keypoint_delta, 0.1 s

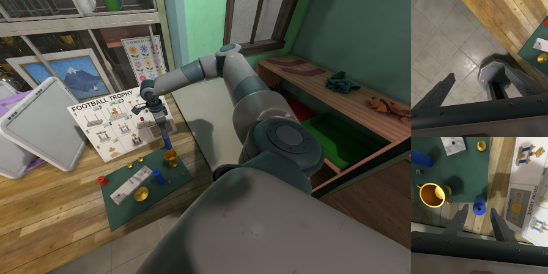R -226 566 508, 0 100 0, -47 0 88, 55. L -500 317 -174, 0 100 0, 23 0 97, 128. Base. Head -55 50. Camera 712, 0 76 65, 100 0 0

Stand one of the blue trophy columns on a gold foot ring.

R500508499 L500500500 B500500500
